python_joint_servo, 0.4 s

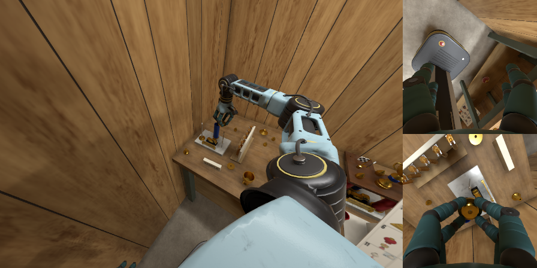R joints 60 76 -60 77 -97 89 104, 461 -529 979, 0 0 -100, 26 97 0, 11, tips 20 -13 130, 19 15 131, -19 17 131, -19 -16 131. L joints -42 12 0 132 -150 81 -40, 239 171 793, 11 -37 -92, 67 -65 34, 112, tips 19 66 131, 19 -66 131, -19 -66 131, -19 66 131. Torso joints 756. Base. Head -42 45. Camera 112 -56 1458, 53 -47 -71, -67 -74 0
right.servo_j([1.042, 1.319, -1.045, 1.336, -1.695, 1.552, 1.820])
right.gripper.move(0.011)
right.move_thumb(0.020, -0.013, 0.130)
right.move_index(0.019, 0.015, 0.131)
right.move_middle(-0.019, 0.017, 0.131)
right.move_ring(-0.019, -0.016, 0.131)
left.servo_j([-0.728, 0.204, 0.000, 2.307, -2.620, 1.408, -0.700])
left.gripper.move(0.112)
left.move_thumb(0.019, 0.066, 0.131)
left.move_index(0.019, -0.066, 0.131)
left.move_middle(-0.019, -0.066, 0.131)
left.move_ring(-0.019, 0.066, 0.131)
torso.move(0.756)
base.move(0.000, 0.000, 0.000)
head.move(-0.731, 0.784)

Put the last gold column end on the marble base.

right.servo_j([0.998, 1.372, -1.055, 1.408, -1.668, 1.505, 1.847])
right.gripper.move(0.000)
right.move_thumb(0.018, -0.002, 0.126)
right.move_index(0.019, -0.002, 0.124)
right.move_middle(-0.019, -0.001, 0.124)
right.move_ring(-0.019, 0.001, 0.124)
